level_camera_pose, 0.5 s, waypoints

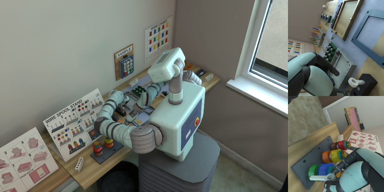R -92 1306 1204, -27 93 26, -70 0 -72, 8, tips 13 25 104, 13 52 105, 5 38 53. L -134 1345 1404, -26 93 25, -70 0 -72, 20, tips 13 -16 105, 13 -62 105, 5 -37 62. Base. Camera 1441, 0 67 74, 100 0 0
R477827551473593526430500428008t500500500i500500500m500500500 L466836601474593525430500428020t500500500i500500500m500500500 B500500500

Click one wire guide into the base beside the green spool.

R471839540473593526431500428000t501511497i502490497m500500501 L467839601473593526430500428020
